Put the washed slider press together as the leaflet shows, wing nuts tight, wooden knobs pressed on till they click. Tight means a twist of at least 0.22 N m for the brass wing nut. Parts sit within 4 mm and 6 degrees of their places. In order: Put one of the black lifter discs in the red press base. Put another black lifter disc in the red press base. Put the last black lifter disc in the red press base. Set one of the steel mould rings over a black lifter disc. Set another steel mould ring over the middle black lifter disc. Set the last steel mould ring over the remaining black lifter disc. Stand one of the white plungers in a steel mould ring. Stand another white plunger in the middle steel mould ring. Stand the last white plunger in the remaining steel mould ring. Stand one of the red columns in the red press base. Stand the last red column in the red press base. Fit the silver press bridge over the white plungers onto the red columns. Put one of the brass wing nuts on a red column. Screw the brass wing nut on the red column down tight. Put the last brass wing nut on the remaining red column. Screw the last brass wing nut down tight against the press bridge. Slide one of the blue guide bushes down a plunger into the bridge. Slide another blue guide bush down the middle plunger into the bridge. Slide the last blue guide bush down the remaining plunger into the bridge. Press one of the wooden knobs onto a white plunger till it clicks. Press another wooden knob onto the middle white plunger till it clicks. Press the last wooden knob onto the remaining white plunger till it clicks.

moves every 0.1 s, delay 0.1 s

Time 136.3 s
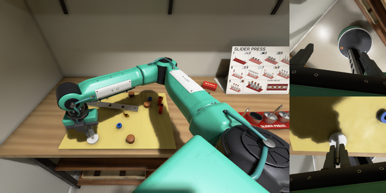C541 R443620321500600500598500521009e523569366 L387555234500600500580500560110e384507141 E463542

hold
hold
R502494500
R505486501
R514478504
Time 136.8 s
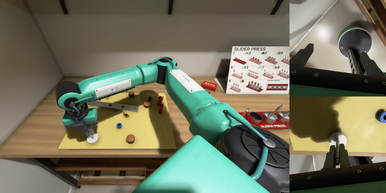C541 R443619321500600500598500521009e523568366 L387555234500600500580500560110e384507141 E463542

R524473508500501500500
R536475513500503500500
R545481516500503500500
R550486517500503500500
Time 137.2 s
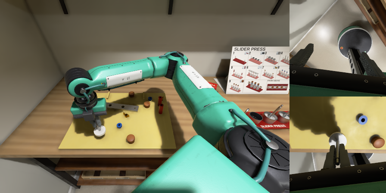C541 R455609325500600500598500518009e533563369 L387555234500600500580500560110e384507141 E463542

R551488517500504500500e556494502
R551488516500504499500e557494498
R551489515500505499500e559495495
R551490515500505499500e560496491
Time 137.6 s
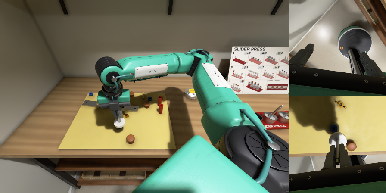C541 R477604332500600500599500513009e557561369 L387555234500600500580500560110e383507141 E463542

R552489514500505499500
R552490513500505500500
R552491512500505500500
R552492512500506499500
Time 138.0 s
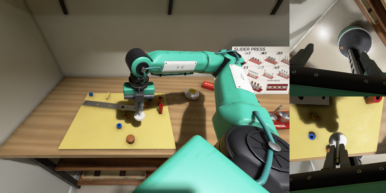C541 R499600338499600500600501505009e584560363 L387555234500600500580500560110e383507141 E463542

R552492511500506499500
R553493510500506499500
R553494510500506500500
R553495509500506500500
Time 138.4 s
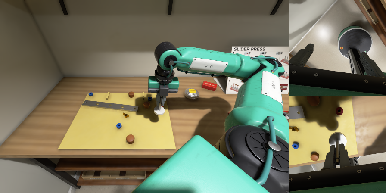C541 R522597343500600500600500496009e609560349 L386555234500600500580500560110e383507141 E463542

R553495508500506499500
R553496507500506499500e540502451
R553496506500506499500e535504449
R553496505500506499500e532506448
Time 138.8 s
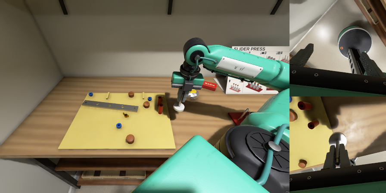C541 R545595347500600500599500487009e630560327 L386555235500600500580500560110e383507142 E463542

R553497505501506500500e527505448
R553497504501506500500
R553497503500506499500e518494447
R553497502500506499500e514482447
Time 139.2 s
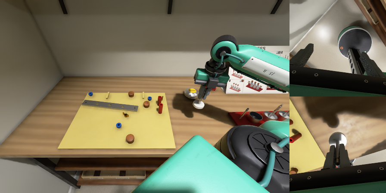C541 R568593349499600500598501478009e642562303 L386554235500600500580500560110e383507142 E463542

R553497501500506499500e510476448
R553497500500506500500e506478451
R553497500500505500500e504489457
R554496500501505499500e502498464
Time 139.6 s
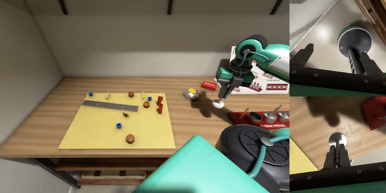C541 R592593350499600499595501469009e647554280 L386555235500600500580500560110e383507142 E463542

R554497499501505499500e500501470
R554497498500505499500e500500472
R553497497500504499500e499500477
R552499496500504499500e499502479
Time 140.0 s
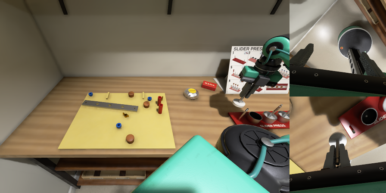C541 R615592349500600500593500462009e647553266 L386555235500600500580500560110e382507142 E463542

R550502496500504500500
R543511496500503500500
R535521496500502499500
R525525497
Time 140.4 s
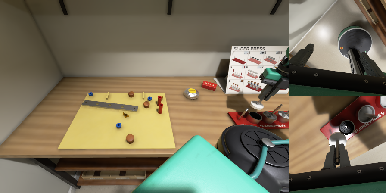C541 R636595348499600500591501458009e647554258 L386555235500600500580500560110e382507142 E463542

R517524498500501499500e500509495
R510520499
R506515499
R502508499
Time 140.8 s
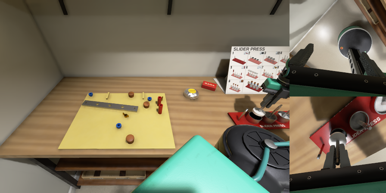C541 R643606347500600500590500457009e647557256 L386555235500600500580500560110e382507142 E463542

R501504499
hold
hold
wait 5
R498499499
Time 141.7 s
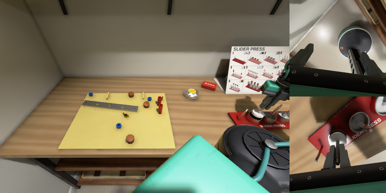C541 R643608347500600500590500457009e647558255 L386555235500600500580500560110e382507142 E463542

hold
hold
hold
R500502499
R500505499
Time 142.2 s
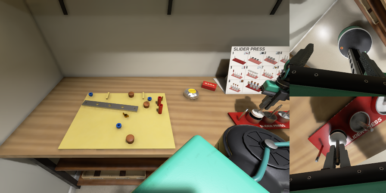C541 R643608347500600500590500457009e647558255 L386555235500600500580500560110e382507142 E463542

R500506499
R500504499
R500503499
R499503499
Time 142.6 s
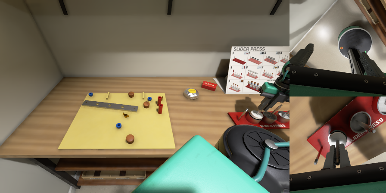C541 R643610347500600500590500457009e647558255 L386555235500600500580500560110e382507142 E463542

R499504499
R500504499
R500502499
R500500500
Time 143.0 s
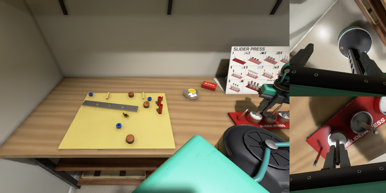C541 R643613347500600500590500457009e647559255 L386555235500600500580500560110e382507142 E463542

hold
hold
R500502499e500504499
R500505499e500505499
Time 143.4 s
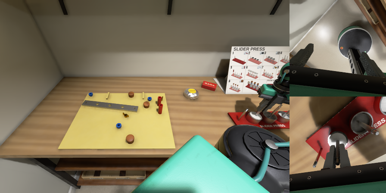C541 R643613347500600500590500457009e647559255 L386555235500600500580500560110e382507142 E463542

R500507499e500504499
R500507499
R499506499
R499503499
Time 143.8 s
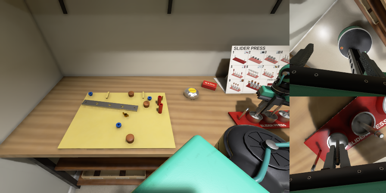C541 R643615347500600500590500457009e647559255 L386554235500600500580500560110e383507142 E463542

hold
R500500499501500500510
hold
hold
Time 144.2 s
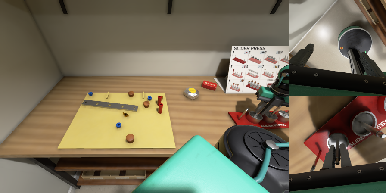C541 R643616347500600500590500457020e647560255 L386554235500600500580500560110e383507142 E463542

R500499500
R500498500
R500493499
R500485499
R499472499e500494502
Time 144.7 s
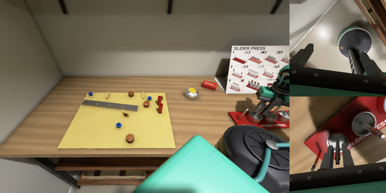C541 R643615347500600500590500457019e647559255 L386554235500600500580500560110e383507142 E463542

R498462499e500492503
R494461500e500488504
R487466501499499500503e501491506
R474479503499497500500
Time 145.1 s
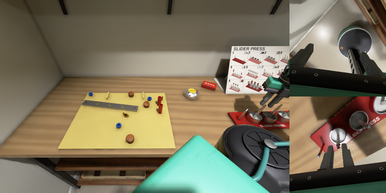C541 R642601347500600501590500457019e647556255 L386555235500600500580500560110e382507142 E463542

R462493505500496501516
R453501506500495501500
R448504506500493500509
R447505506500492500500e501502525
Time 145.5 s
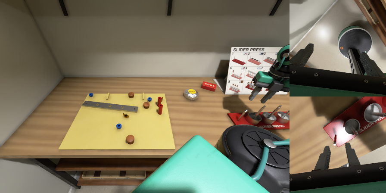C541 R626598349500600500592500462035e647556260 L386556235500600500580500561110e382508142 E463542

R447504506500491501500e501505528
R447504506500491501500e500502532
R447505506500490500500e499500536
R447505506500490500500e497500540
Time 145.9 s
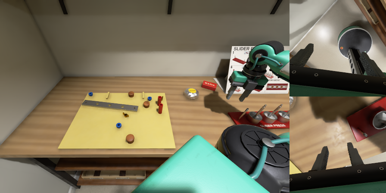C541 R603599352500600500597500474044e648555272 L386554235500600500580500560110e383507142 E463542

R446504506500490501500e496502542
R446504506500490501500e493503546
R447505506500490501500e489502549
R448505506500490501500e485504551
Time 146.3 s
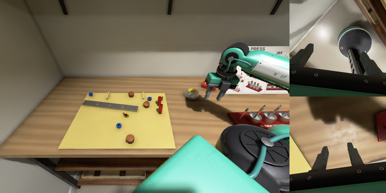C541 R580601355500600500599500490044e645556292 L386555235500600500580500560110e383507142 E463542

R448505506500490500500e482506553
R447505506501490500500
R447506505501491501500
R448507505500492501500
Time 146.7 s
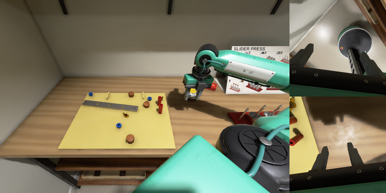C541 R556604359501600500600499505044e637558315 L386555235500600500580500560110e383507142 E463542

R449508506500492501500
R452509505500493501500
R457510504500495500500
R467512503500497500500
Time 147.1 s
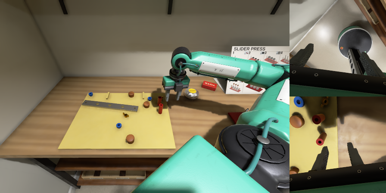C541 R534608361500600500599500517044e623561337 L386555235500600500580500560110e383507142 E463542

R477512502501498501500
R487508500501498501500
R494505499
hold
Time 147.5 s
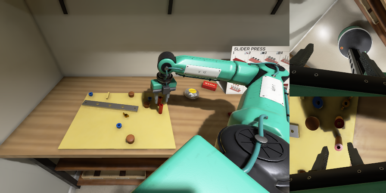C541 R523613363500600500598500521044e614565345 L386555234500600500580500560110e383507141 E463542

R500500500
hold
hold
hold
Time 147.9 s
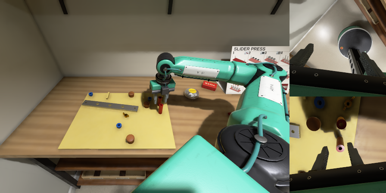C541 R522614363500600500598500521044e613565346 L386555234500600500580500560110e383507142 E463542

hold
hold
R501500498
hold
R501499499
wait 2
R503502497
R505506494
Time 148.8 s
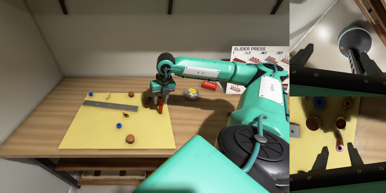C541 R523614363500600500598500521044e613565346 L386555234500600500580500560110e383507142 E463542

R504513495
R502518497
R501518498
R501515499
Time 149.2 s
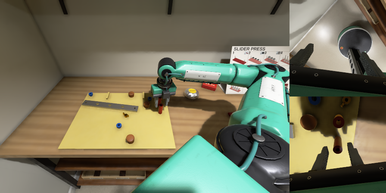C541 R524619361500600500598500521044e615565344 L386555234500600500580500560110e383507142 E463542

R501510499
R500504499
R500501499
hold
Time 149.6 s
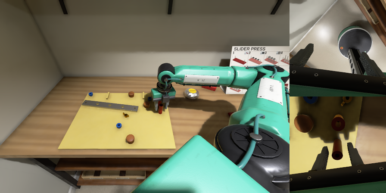C541 R524624361500600500598500521044e615566344 L386555234500600500580500560110e383507142 E463542

hold
R501499499500500500466
hold
hold
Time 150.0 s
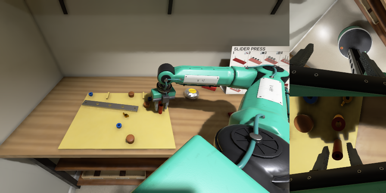C541 R524624361500600500598500521030e615566344 L386555234500600500580500560110e383507142 E463542

hold
hold
hold
R500493500
R501484499
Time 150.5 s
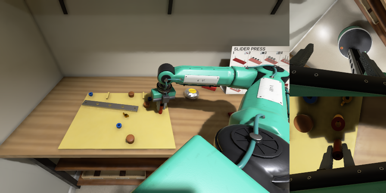C541 R524624361500600500598500521021e615566344 L386555234500600500580500560110e383507142 E463542

R505473499500501500500
R513466498500502500500
R528468497500503500500
R542475497500505500500
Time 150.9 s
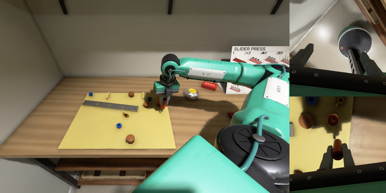C541 R528612361500600500598500519021e617564342 L386555234500600500580500560110e383507141 E463542

R551480497500508500500
R553482497500509499500e534491455
R553483497500509499500e531495453
R553484497499510500500
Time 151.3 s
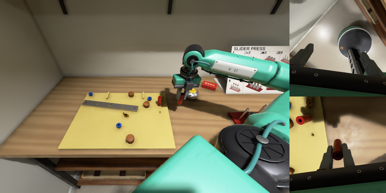C541 R550603360500600500600500507021e632558324 L386554234500600500580500560110e383507142 E463542

R554485497499511500500
R554486496500512499500
R555487496500513499500
R555488497500513499500e512499457
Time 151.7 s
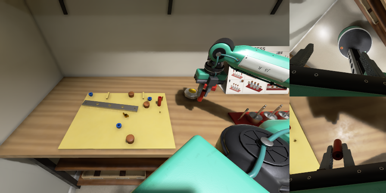C541 R574598359500600500599500490021e643556302 L386555235500600500580500560110e383507142 E463542

R555488497500513499500e509500460
R555490497500514500500e506490460
R555491496500514500500e504483460
R555491496500514499500
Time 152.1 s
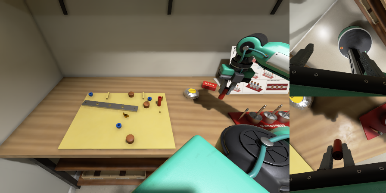C541 R598593358499600499595501470021e647554283 L386555235500600500580500560110e382507142 E463542

R555493496501514499500
R555494496500515499500
R555495496500515500500e500500479
R555496497500514500500
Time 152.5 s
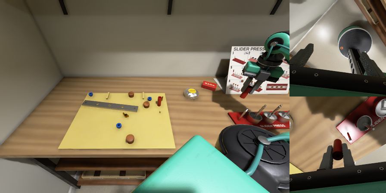C541 R622591356500600499586500449021e647550270 L386555235500600500580500560110e382507142 E463542

R556497497500514499500
R556498497500514499500
R555499497500513499500e500501496
R555499496500513499500
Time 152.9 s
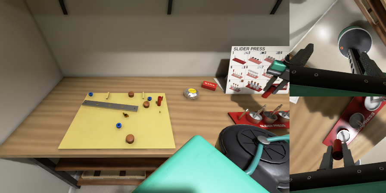C541 R647590355499600500573500432021e647549264 L386555235500600500580500560110e382507142 E463542

R555500497500513499500
R555500497500512499500
R555500497500511499500
R554500497500510499500e500501513
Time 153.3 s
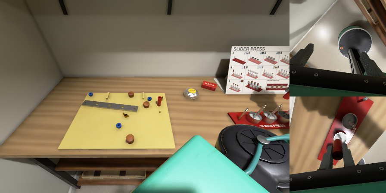C541 R671590353499600500559500419021e647549265 L386555235500600500580500560110e382507142 E463542

R550502498500508499500e500503516
R546506498500507499500e500502518
R539509499500506499500e500503519
R530512499500504499500
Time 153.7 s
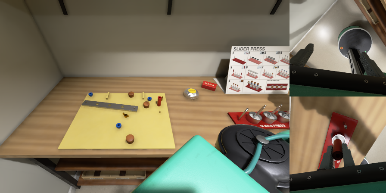C541 R693592352499600500549500413021e647549272 L386555235500600500580500560110e382507142 E463542

R520512500500503499500
R512510500
R507507499
R503503500
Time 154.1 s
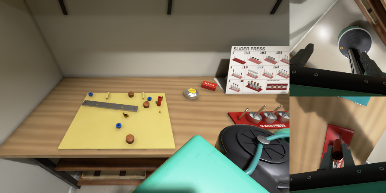C541 R701597352500600500545500411021e647551278 L386555235500600500580500560110e382507142 E463542

hold
hold
R499499499
hold
hold
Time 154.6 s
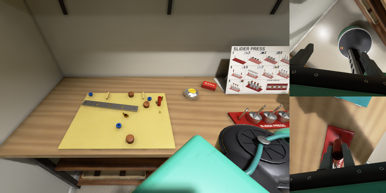C541 R702598352500600500546500411021e647552278 L386555235500600500580500560110e382507142 E463542

hold
hold
hold
R498498499
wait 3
R497500494
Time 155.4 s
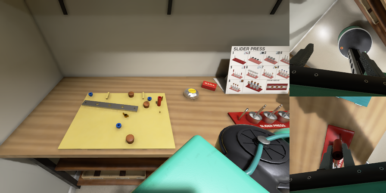C541 R701598352500600500546500411021e647552278 L386555235500600500580500560110e382507142 E463542

R495502490
R496503491
R497503495
R498504498
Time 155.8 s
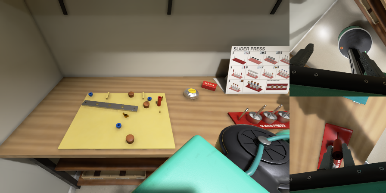C541 R700599349500600500546500411021e647552274 L386555235500600500580500560110e382507142 E463542

R499504499
R500504499
R499504499
R499502499
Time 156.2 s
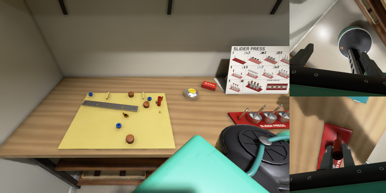C541 R700602349500600499546500411021e647553274 L386555235500600500580500560110e382507142 E463542

hold
hold
hold
R499503499
R499508499
